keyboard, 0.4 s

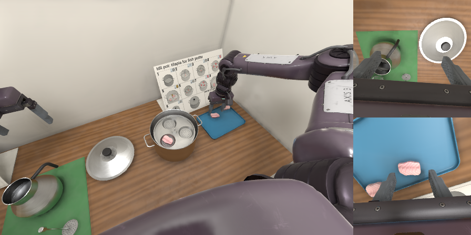R 219 558 492, 0 100 0, -98 0 -18, 59. L -465 341 238, 0 100 0, 93 0 36, 110. Base. Camera 624, 0 79 62, 100 0 0

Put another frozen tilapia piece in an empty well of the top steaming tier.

R> d6 f10 w4 e3
